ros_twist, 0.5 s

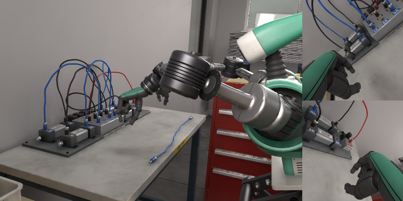R 593 -243 127, 7 -31 -95, 83 -51 22, 15, tips 15 26 124, 15 68 125, 7 43 74, -10 41 66, -21 39 60. L 586 141 126, 8 22 -97, -99 -10 -11, 15, tips 15 -26 124, 15 -68 125, 7 -44 74, -10 -40 66, -22 -39 60. Base. Camera 132 986 413, 38 -90 -21, -92 -40 5

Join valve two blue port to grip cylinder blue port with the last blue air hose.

right_twist: {linear: {x: -0.098, y: -0.149, z: -0.044}, angular: {x: -0.49, y: 0.36, z: 0.35}}
right_gripper: {position: 0.015}
right_thumb: {thumb_x: 0.000, thumb_y: 0.000, thumb_z: 0.000}
right_index: {index_x: 0.000, index_y: 0.000, index_z: 0.000}
right_middle: {middle_x: 0.000, middle_y: 0.000, middle_z: 0.000}
right_ring: {ring_x: 0.000, ring_y: 0.000, ring_z: 0.000}
right_little: {little_x: 0.000, little_y: 0.000, little_z: 0.000}
left_twist: {linear: {x: -0.121, y: 0.004, z: -0.043}, angular: {x: 0.60, y: 0.10, z: -0.11}}
left_gripper: {position: 0.015}
left_thumb: {thumb_x: 0.000, thumb_y: 0.000, thumb_z: 0.000}
left_index: {index_x: 0.000, index_y: 0.000, index_z: 0.000}
left_middle: {middle_x: 0.000, middle_y: 0.000, middle_z: 0.000}
left_ring: {ring_x: 0.000, ring_y: 0.000, ring_z: 0.000}
left_little: {little_x: 0.000, little_y: 0.000, little_z: 0.000}
cmd_vel: {linear: {x: 0.000, y: 0.000}, angular: {z: 0.000}}
